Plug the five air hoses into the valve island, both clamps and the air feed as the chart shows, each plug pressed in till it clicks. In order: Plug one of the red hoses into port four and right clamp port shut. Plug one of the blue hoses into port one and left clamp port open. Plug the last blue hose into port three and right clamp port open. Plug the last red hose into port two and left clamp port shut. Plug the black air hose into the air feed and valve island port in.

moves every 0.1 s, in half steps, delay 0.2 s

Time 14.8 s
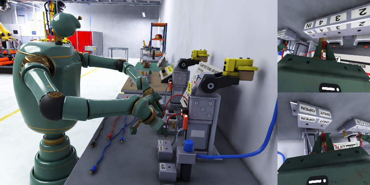C516 R531602444560571536448501585014e431555397 L534602503555571455563500578015e469546589

R505524504 L503516493493500485500
R505524504 L498518494491500487500
R501516502 L499514498494500490500
R498512501 L498512501
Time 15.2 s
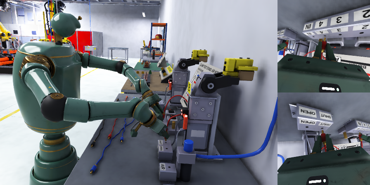C516 R532606444560571536448501585014e432557398 L535605501560565452563499578015e469551590

R498512501 L498514501
R500512500 L501512502
R500512500 L501512502
R500512500
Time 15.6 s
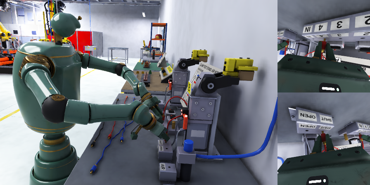C516 R532608444561571536448501585014e432558398 L535607501561562451563499577015e468554590

hold
hold
R502514499 L503514501e501500494
R503522501 L503522501e500504493
R504526500 L503528501
